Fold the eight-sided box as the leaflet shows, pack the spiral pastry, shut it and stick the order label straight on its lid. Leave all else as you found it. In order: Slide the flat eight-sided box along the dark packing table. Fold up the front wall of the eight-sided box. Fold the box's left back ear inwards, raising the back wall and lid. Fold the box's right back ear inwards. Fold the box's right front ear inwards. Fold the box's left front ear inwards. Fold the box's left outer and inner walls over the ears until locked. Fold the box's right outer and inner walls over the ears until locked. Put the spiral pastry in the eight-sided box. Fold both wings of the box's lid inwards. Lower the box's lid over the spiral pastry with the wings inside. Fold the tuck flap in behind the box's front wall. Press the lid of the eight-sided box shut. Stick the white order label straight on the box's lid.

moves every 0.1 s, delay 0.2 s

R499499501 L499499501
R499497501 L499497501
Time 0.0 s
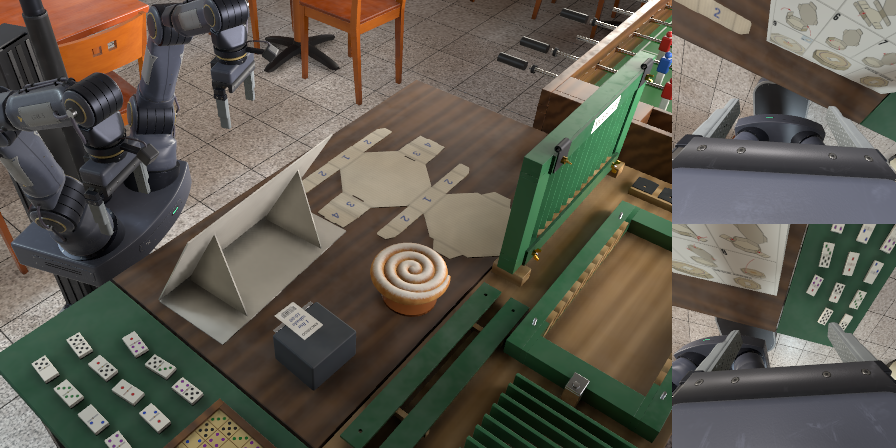C542 R401690466500600500467500406110e338661502 L443690550500600500466500406110e399664605

R499491501e501491500 L499491501e500492500
R500482502e500482500 L500483501e500482501
R500475502e501477500 L500476502e500477500
R499471501e503478500 L499471502e498478496
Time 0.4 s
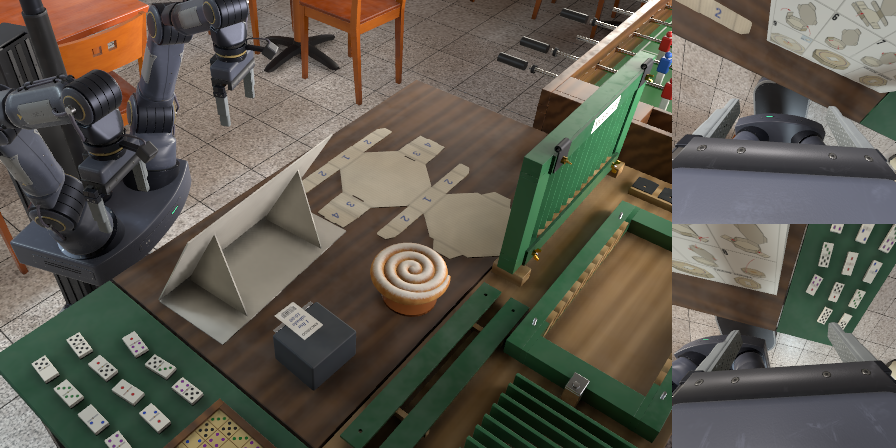C542 R401687466500600500467500406110e339660502 L443687549500600500466500406110e399663605

R499472501e503478500 L499472501e497478496
R499475501e501477500 L499474500e500477499
R499477501e500477500 L500477501e501478500
R500477501e500477500 L500477502e502478501
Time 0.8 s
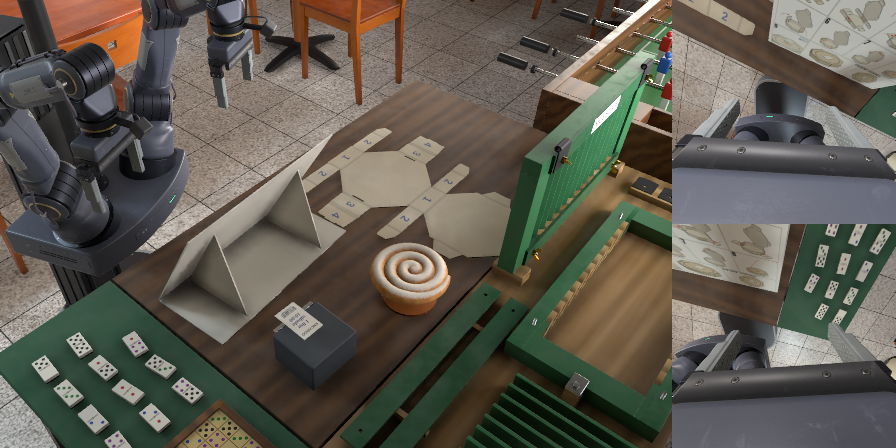C542 R401677466500600500467500406110e339650502 L443677550500600500467500406110e398653604

R500481502e499477500 L499481501e502477504
R499489502e498484500 L499489501e502483504
hold
hold
